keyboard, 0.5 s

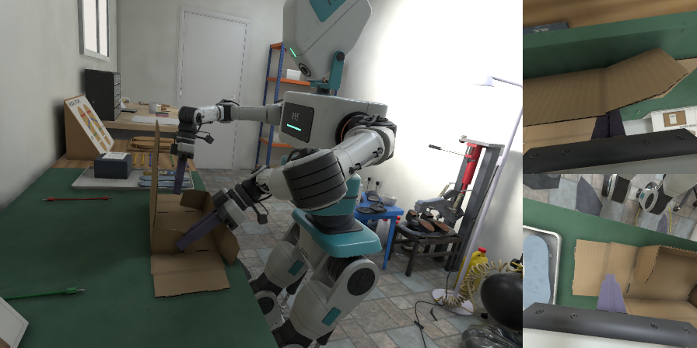R -246 373 974, -6 97 -22, 38 -18 -91, 0. L -150 391 668, -72 65 -26, 35 0 -94, 2. Base. Camera 422, 3 27 96, 99 -12 0

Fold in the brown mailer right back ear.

R> a87 f3 w6 k19 q3 j9
